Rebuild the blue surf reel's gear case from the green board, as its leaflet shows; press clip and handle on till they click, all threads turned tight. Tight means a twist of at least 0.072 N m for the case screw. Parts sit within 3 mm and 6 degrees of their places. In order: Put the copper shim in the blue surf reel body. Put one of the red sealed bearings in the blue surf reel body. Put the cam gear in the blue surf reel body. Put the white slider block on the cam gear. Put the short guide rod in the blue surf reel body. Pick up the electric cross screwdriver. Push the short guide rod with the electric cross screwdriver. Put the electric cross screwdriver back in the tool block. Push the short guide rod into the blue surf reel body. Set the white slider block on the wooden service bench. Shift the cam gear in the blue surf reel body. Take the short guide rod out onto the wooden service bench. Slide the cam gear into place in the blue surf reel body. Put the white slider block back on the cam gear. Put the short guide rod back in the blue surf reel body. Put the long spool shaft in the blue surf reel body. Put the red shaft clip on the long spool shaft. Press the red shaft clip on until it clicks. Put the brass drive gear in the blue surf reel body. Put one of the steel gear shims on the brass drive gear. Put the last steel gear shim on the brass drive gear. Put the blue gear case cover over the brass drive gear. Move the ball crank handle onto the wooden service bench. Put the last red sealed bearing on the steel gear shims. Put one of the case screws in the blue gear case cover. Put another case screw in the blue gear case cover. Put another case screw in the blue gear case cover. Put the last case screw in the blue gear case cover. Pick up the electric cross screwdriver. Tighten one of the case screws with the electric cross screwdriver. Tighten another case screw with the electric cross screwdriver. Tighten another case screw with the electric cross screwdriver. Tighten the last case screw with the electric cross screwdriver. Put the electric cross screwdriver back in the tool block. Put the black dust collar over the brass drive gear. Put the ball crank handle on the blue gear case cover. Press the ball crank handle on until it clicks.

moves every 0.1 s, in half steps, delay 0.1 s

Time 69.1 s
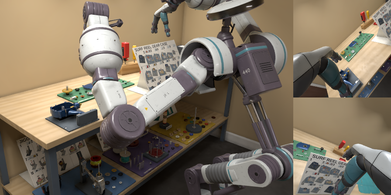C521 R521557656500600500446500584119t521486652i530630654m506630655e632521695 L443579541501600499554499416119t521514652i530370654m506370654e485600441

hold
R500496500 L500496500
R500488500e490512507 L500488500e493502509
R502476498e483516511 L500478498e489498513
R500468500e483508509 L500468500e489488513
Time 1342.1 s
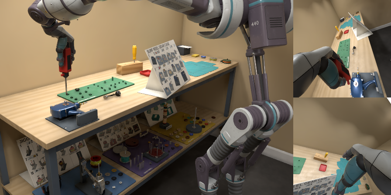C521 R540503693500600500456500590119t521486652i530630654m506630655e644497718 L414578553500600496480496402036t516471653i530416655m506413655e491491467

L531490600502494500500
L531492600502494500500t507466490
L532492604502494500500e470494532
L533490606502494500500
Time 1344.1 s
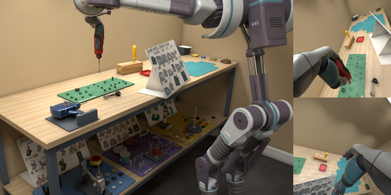C521 R540503693500600500456500590119t521486652i530630654m506630655e644497718 L437575628502600497499497400036t520471653i530415655m506415654e465502496

L530498592500490500500
L532496604500488500500
L533498606500488500500
L533498606500486500500
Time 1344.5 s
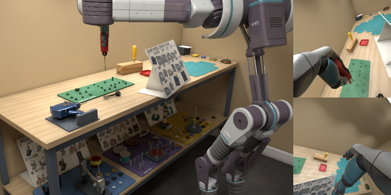C521 R540503693500600500456500590119t521486652i530630654m506630655e644497718 L443575648502600496506496400036t522471653i530415655m506415654e457517509

L532496604500486502500e476590600
L534496601500486502500e483576603
L533498599500486502500e488562608
L531500598500484502500
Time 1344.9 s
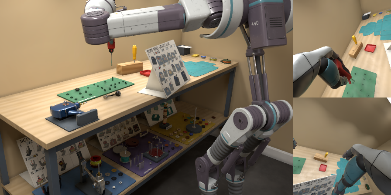C521 R540503693500600500456500590119t521486652i530630654m506630655e644497718 L450574670503600496517496402036t522471653i530415655m506415654e452537530

L531500600502484502500
L531500600502482500500
L533500599500482500500
L534500601500480502500
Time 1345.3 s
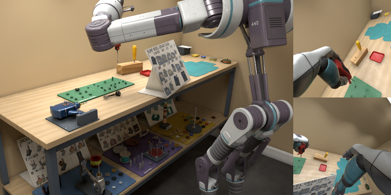C521 R540503693500600500456500590119t521486652i530630654m506630655e644497718 L456575691504600497530496405036t522471653i530415655m506415654e452548554

L534502601500478502500
L531502600500478502500
L531502600500476502500
L532504602500472502500e534506612
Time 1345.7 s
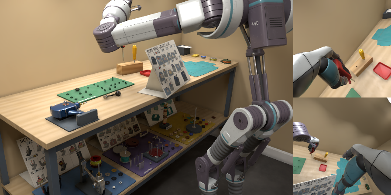C521 R540503693500600500456500590119t521486652i530630654m506630655e644497718 L463576713504600497545495411036t522471653i530415655m506415654e456555579

L533506596500468502500e537502607
L529508588502466502500e541504598
L522508561502472502500e532504569
L510506529501482504500
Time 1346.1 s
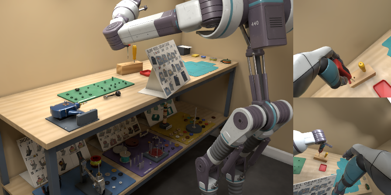C521 R540503693500600500456500590119t521486652i530630654m506630655e644497718 L469578733505600498564495424036t522471653i530415655m506415654e464556602

L501504506501490504500
L500498500
hold
hold
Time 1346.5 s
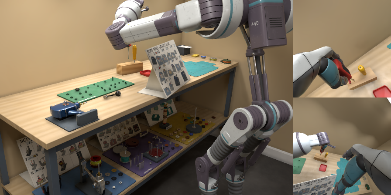C521 R540503693500600500456500590119t521486652i530630654m506630655e644497718 L469578735504600499569497428036t522471653i530415655m506415654e466556606

hold
hold
L486518511496498501500
L473538519493496503500
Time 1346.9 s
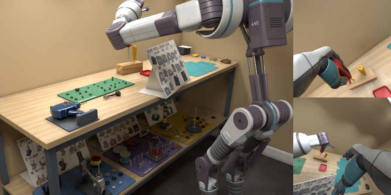C521 R540503693500600500456500590119t521486652i530630654m506630655e644497718 L469579735504600499569497428036t522471653i530415655m506415654e466556606

L480544514493496503500
L493534505
L500522500
L502514498
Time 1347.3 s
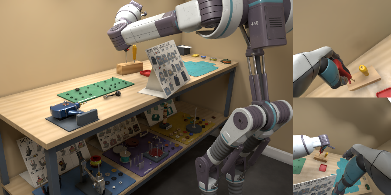C521 R540504693500600500456500590119t521486652i530630654m506630655e644497718 L466588738502600495571495430036t522471653i530415655m506415654e469558610

hold
hold
hold
hold
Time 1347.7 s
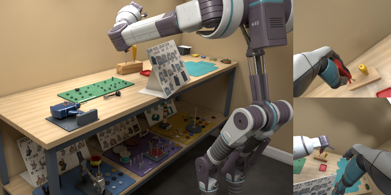C521 R540503692500600500456500590119t521486652i530630654m506630655e644497718 L466588737502600495571495430036t522471653i530415655m506415654e469559609

L500490500
L500476500
L500450500
L500438500e493468507
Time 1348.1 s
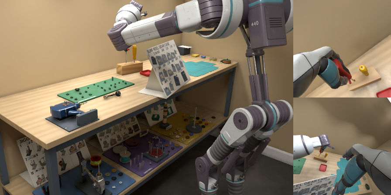C521 R540503693500600500456500590119t521486652i530630654m506630655e644497718 L466585738502600495571495430036t522471653i530415655m506415654e469558610

L502454500
L500480500
L500496500
hold
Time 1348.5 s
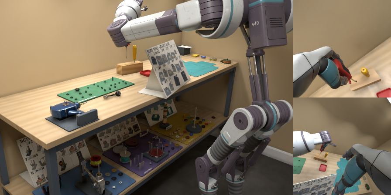C521 R540503693500600500456500590119t521486652i530630654m506630655e644497718 L466578737502600495571495430036t522471653i530415655m506415654e468554611

hold
hold
Lt503466490i499523492m500510497
hold
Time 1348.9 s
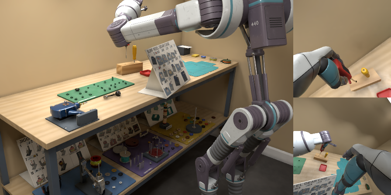C521 R540503693500600500456500590119t521486652i530630654m506630655e644497718 L466578737502600495571495430036t522471653i530415655m506415654e468554611

L499510496502500502500
L498532492507500505500
L498544490507500507500
L499538494
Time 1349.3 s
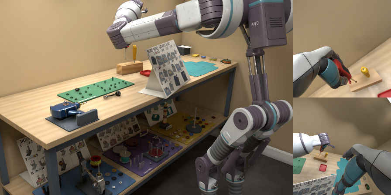C521 R540503693500600500456500590119t521486652i530630654m506630655e644497718 L466583737500600498571499430036t522471653i529415654m506415654e467556609

L500528498
L502520502
L502512502
hold
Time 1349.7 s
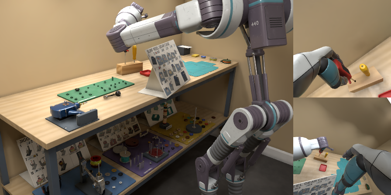C521 R540503693500600500456500590119t521486652i530630654m506630655e644497718 L466588736499600499571500430036t522471653i529415654m506415654e468560606

hold
L500498498
hold
hold
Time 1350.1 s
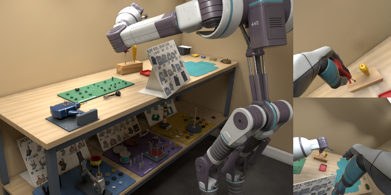C521 R540503693500600500456500590119t521486652i530630654m506630655e644497718 L465589736499600499571500430036t522471653i529415654m506415654e468560606

L500520500
L500542500
L502558500e504520489
L500554500e504518489
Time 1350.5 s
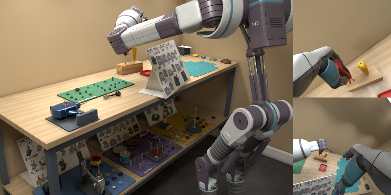C521 R540503693500600500456500590119t521486652i530630654m506630655e644497718 L466595736499600499571500430036t522471653i529415654m506415654e468562605

L500540498e502514491
L502524500t502474493i501518495m500507498
Lt500491498i500506498m500502499
Lt500501500i500499500m500499500
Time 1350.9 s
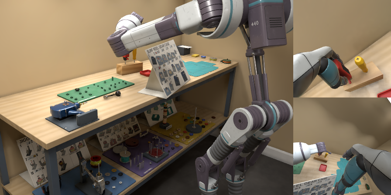C521 R540503693500600500456500590119t521486652i530630654m506630655e644497718 L466603736499600499571500430036t522471653i529415654m506415655e469565604

hold
L500498498i500499500m500499500
Lt500500499
Lt500502500i500497500m500497500
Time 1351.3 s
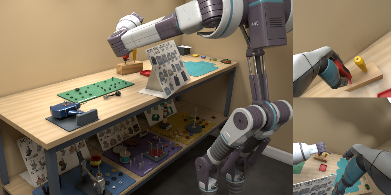C521 R540503693500600500456500590119t521486652i530630654m506630655e644497718 L466603736499600499571500430040t522474653i529413654m506413655e469566604

Lt500506500i500493500m500494500
Lt500509500i500490500m500491500
Lt500509500i500489500m500490500
Lt500508500i501491500m500490500
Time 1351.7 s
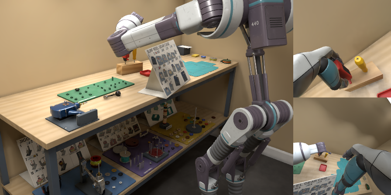C521 R540503693500600500456500590119t521486652i530630654m506630655e644497718 L466603736499600499571500430055t521480653i529404655m506406655e469566604

Lt500504500i501495500m500494500
Li501499500
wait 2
L500490500
L500476500
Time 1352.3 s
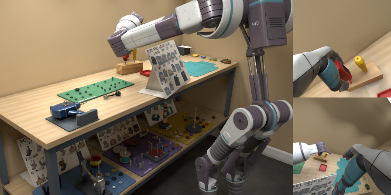C521 R540503693500600500456500590119t521486652i530630654m506630655e644497718 L466603736499600499571500430067t521486653i530399655m506399655e469565604

L500452500
L500430500
L498414500e490462512
L500414500500500500500e490460512
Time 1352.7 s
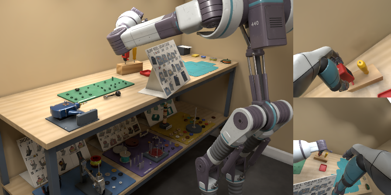C521 R540503693500600500456500590119t521486652i530630654m506630655e644497718 L466593736499600499571501430067t521486653i530399655m506399655e468562605

L500432502
L500458500
L500480500
hold
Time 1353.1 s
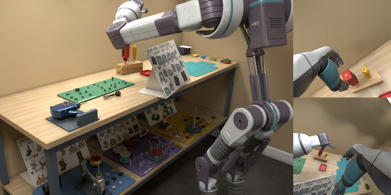C521 R540503693500600500456500590119t521486652i530630654m506630655e644497718 L466579736498600499571501430067t521486653i530399655m506399655e467556607

hold
hold
Lt500501500i499498500m500501499
Lt500507501i498491501m500514494
Lt500517501i495482501m501536475
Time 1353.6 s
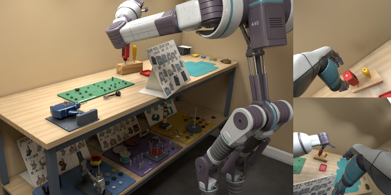C521 R540503693500600500456500590119t521486652i530630654m506630655e644497718 L466578736499600499571501430067t521486653i530398655m506400654e467556608

Lt500523500i493477499m502543453
Lt500521498i494485498m503531448
Li496490497m502513468
hold
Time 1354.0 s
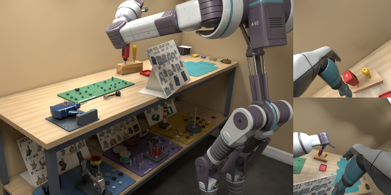C521 R540503693500600500456500590119t521486652i530630654m506630655e644497718 L465578736499600499571501430081t521511653i523375654m508445603e467556608

Lm500500494
hold
hold
hold
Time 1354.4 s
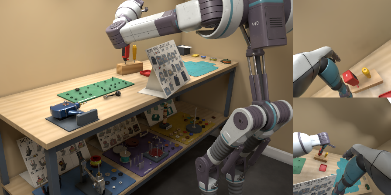C521 R540503693500600500456500590119t521486652i530630654m506630655e644497718 L466578736499600499571501430084t521514652i522374654m508445593e467556608

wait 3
L483504475500502500500t500493502i500503501
L465512446500504500500t500489502i500507501
L450520422500504500500t500487501i500509500
L445524413500506500500t500489500i500510500e463502401
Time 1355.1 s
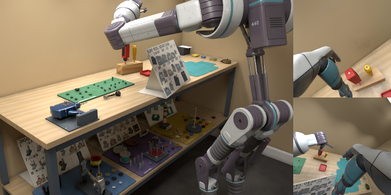C521 R540503693499600500456500590119t521486652i530630654m506630655e644497718 L462579731498600499570501429077t521508653i522377655m508445593e464556602

L444526411502508500500t500491499i500510499e466496395
L445528413500508498500t500491500i500510500e470496396
L447530414500508498500t500491500i500511497e476494397
L445534413500510498500t500490495i500511491e480492396
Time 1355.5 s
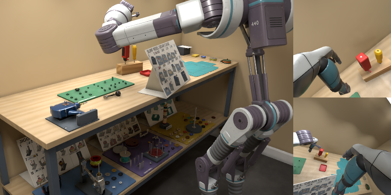C521 R540503692499600500456499590119t521486652i530630654m506630655e644497718 L450585712498600500566501425056t521495653i522391654m508445593e457556580

L442530411500510500500t501490489i501510486e482482394
L444536409500510500500t502490486i503509484
L445532413500512498500t502494487i503509489
L445530415502514498500t501493489i501504494
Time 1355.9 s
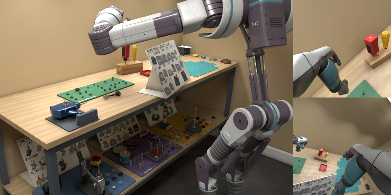C521 R540504693500600500456500590119t521486652i530630654m506630655e644497718 L439593693498600500560501420036t523481644i523405641m508445593e453553557

L445536415500514500500t500494494i500503499
L445538415500514500500t500495497i500502500
L445536417502514498500
L447538416502516498500
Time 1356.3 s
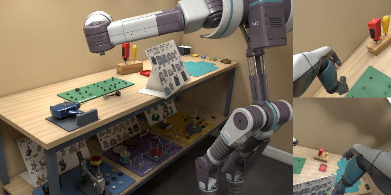C521 R540503693499600500456500590119t521486652i530630654m506630655e644497718 L427600675498600500551501414025t524474634i525411635m508445593e453546537

L448540418500518500500
L448542418500520500500t500499499i500501499
L447546416502522500500t501497499i501503499m500500497
L447550416502524500500t500501500i500501500m501500500
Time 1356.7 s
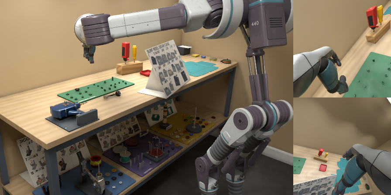C521 R540503693499600500456500590119t521486652i530630654m506630655e644497718 L416608657498600501539502408024t524473634i525412635m508445593e454537522

L448552420500526498500t500499500i500499500m500500501
L451556426500528498500i500498501
L454564431500530500500t500499500
L460568440500532500500
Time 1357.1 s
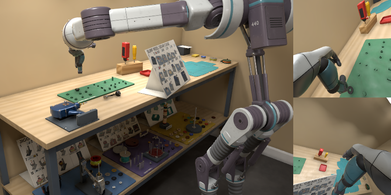C521 R540503693499600500456500590119t521486652i530630654m506630655e644497718 L405620640499600502521502402022t524471633i525412635m509446593e455532516

L476558462500524498500
L489538484500516498500
L497520496
L500508498
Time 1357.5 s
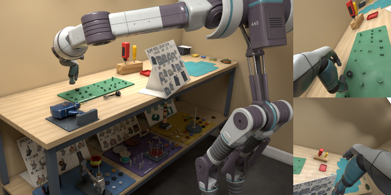C521 R540503693500600500456500590119t521486652i530630654m506630655e644497718 L399631631501600503503503400022t524471633i525412635m508445593e456537517

hold
hold
hold
hold
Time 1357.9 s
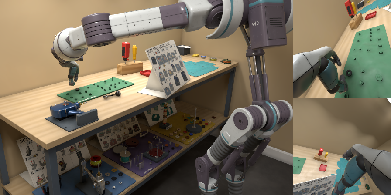C521 R540503693500600500456500590119t521486652i530630654m506630655e644497718 L399632631501600503502503400022t524471633i525412635m508445593e456538517

hold
L513524502500502502500e499502504
L521546502e501508504
L515546503
L504532501
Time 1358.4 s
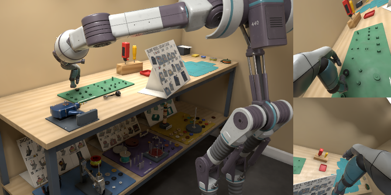C521 R540503693500600500456500590119t521486652i530630654m506630655e644497718 L401637631500600503501503400022t524471633i525412635m508445593e456539518

L500516500
L500508500
L500502500
hold
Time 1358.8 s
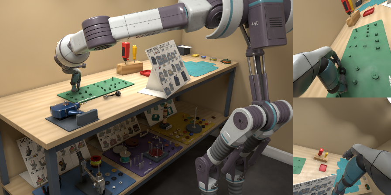C521 R540503693500600500456500590119t521486652i530630654m506630655e644497718 L402642631500600503501503400022t524471633i525412635m508445593e456541519

Lt500498500i500502500
Lt500495500i500505500
Li500505500
Li500505500
Li501505500
